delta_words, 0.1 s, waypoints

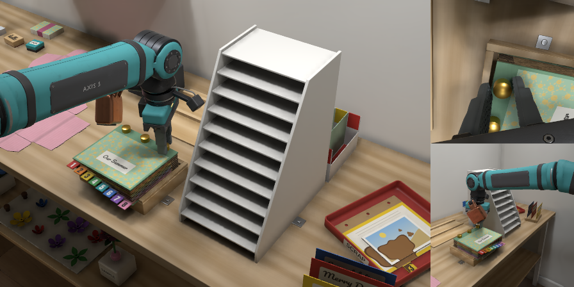R -129 786 991, 0 100 0, -21 0 -98, 26. Base. Camera 884, -1 62 78, 100 2 0

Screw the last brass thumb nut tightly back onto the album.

R right 0 cw 39 close 26 B500500500
